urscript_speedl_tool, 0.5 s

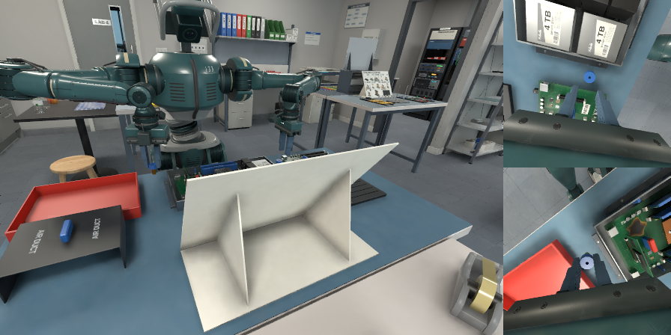R -292 334 673, 0 100 1, 100 0 9, 23. L 145 341 858, -1 100 0, -43 0 90, 33. Base. Camera 419, 2 44 90, 100 -5 0

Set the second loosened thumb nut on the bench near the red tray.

speedl(in_tool([0.000, -0.011, 0.081, 0.00, 0.00, 0.14]), a=5) # right
rq_move(215) # right
speedl(in_tool([0.000, 0.000, 0.000, 0.00, 0.00, 0.00]), a=5) # left
rq_move(179) # left
set_base([0.000, 0.000, 0.000])
